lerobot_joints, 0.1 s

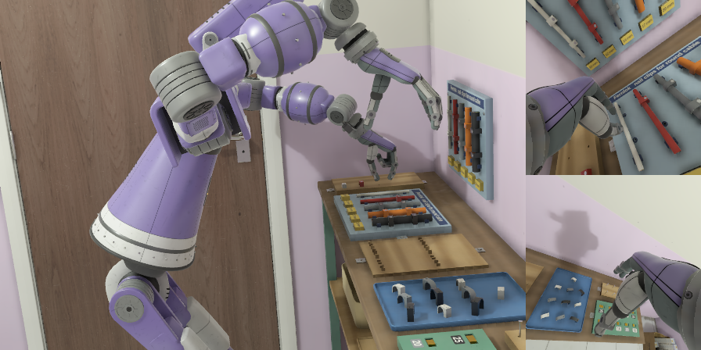R joints 41 112 9 110 96 -76 39, 422 -413 359, 0 0 -100, 96 -29 0, 96, tips 15 -12 123, 21 106 124, 4 106 125, -13 107 122. L joints 92 76 -80 108 57 -51 42, 519 347 59, 0 0 -100, -100 1 0, 10, tips 15 -29 125, 15 -65 126, 7 -43 74, -10 -40 65. Torso joints 443. Base. Camera 154 -1756 626, 1 97 -25, 100 -3 -8
{"right_j1.pos": 40.8, "right_j2.pos": 111.8, "right_j3.pos": 9.1, "right_j4.pos": 110.0, "right_j5.pos": 96.5, "right_j6.pos": -76.4, "right_j7.pos": 39.4, "right_grip.pos": 100, "right_thumb_x.pos": 15.0, "right_thumb_y.pos": -12.0, "right_thumb_z.pos": 123.1, "right_index_x.pos": 21.1, "right_index_y.pos": 105.6, "right_index_z.pos": 124.2, "right_middle_x.pos": 4.0, "right_middle_y.pos": 106.3, "right_middle_z.pos": 125.3, "right_ring_x.pos": -12.5, "right_ring_y.pos": 106.7, "right_ring_z.pos": 121.6, "left_j1.pos": 92.3, "left_j2.pos": 76.0, "left_j3.pos": -79.6, "left_j4.pos": 107.9, "left_j5.pos": 57.2, "left_j6.pos": -50.8, "left_j7.pos": 42.1, "left_grip.pos": 11, "left_thumb_x.pos": 15.2, "left_thumb_y.pos": -28.8, "left_thumb_z.pos": 124.7, "left_index_x.pos": 15.2, "left_index_y.pos": -65.0, "left_index_z.pos": 125.5, "left_middle_x.pos": 6.6, "left_middle_y.pos": -43.5, "left_middle_z.pos": 74.3, "left_ring_x.pos": -9.8, "left_ring_y.pos": -40.4, "left_ring_z.pos": 65.5, "t1.pos": 442.5, "forward.pos": 0.0, "left.pos": 0.0, "turn_left.pos": 0.0}

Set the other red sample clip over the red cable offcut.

{"right_j1.pos": 40.8, "right_j2.pos": 111.8, "right_j3.pos": 9.1, "right_j4.pos": 110.0, "right_j5.pos": 96.5, "right_j6.pos": -76.4, "right_j7.pos": 39.4, "right_grip.pos": 100, "right_thumb_x.pos": 14.9, "right_thumb_y.pos": -12.0, "right_thumb_z.pos": 123.1, "right_index_x.pos": 21.1, "right_index_y.pos": 105.6, "right_index_z.pos": 124.3, "right_middle_x.pos": 3.9, "right_middle_y.pos": 106.3, "right_middle_z.pos": 125.3, "right_ring_x.pos": -12.6, "right_ring_y.pos": 106.7, "right_ring_z.pos": 121.6, "left_j1.pos": 90.5, "left_j2.pos": 82.5, "left_j3.pos": -79.2, "left_j4.pos": 105.9, "left_j5.pos": 63.6, "left_j6.pos": -45.4, "left_j7.pos": 33.2, "left_grip.pos": 11, "left_thumb_x.pos": 15.1, "left_thumb_y.pos": -28.7, "left_thumb_z.pos": 124.7, "left_index_x.pos": 15.0, "left_index_y.pos": -65.0, "left_index_z.pos": 125.4, "left_middle_x.pos": 6.6, "left_middle_y.pos": -43.6, "left_middle_z.pos": 74.7, "left_ring_x.pos": -9.8, "left_ring_y.pos": -40.5, "left_ring_z.pos": 65.1, "t1.pos": 442.5, "forward.pos": 0.1, "left.pos": 0.2, "turn_left.pos": 0.0}
